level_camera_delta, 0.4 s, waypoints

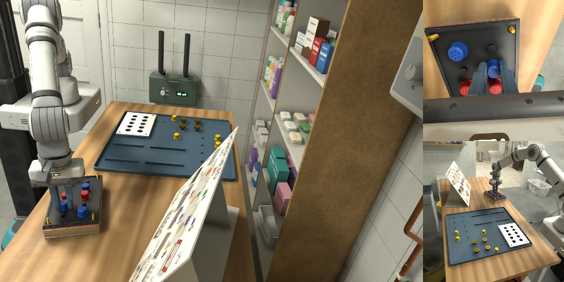R -316 559 592, 0 100 0, -97 0 -24, 19. Base. Camera 614, 5 50 86, 99 -10 0

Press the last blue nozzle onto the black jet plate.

R500500501500500501510
